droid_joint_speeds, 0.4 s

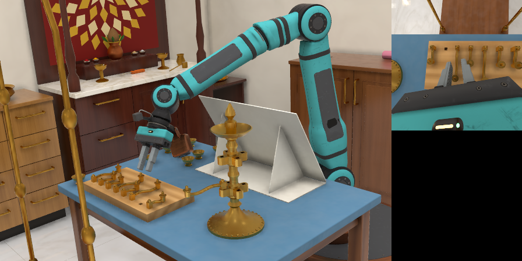R joints 0 4 111 35 40 119, 768 87 110, 45 37 -81, 63 -77 0, 22. Base. Camera 1002 1486 642, -27 -92 -29, -95 30 -7

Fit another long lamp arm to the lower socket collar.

[0.12, 0.07, 0.01, -0.11, -0.17, 0.30, 0.80, 0.000, 0.000, 0.000]
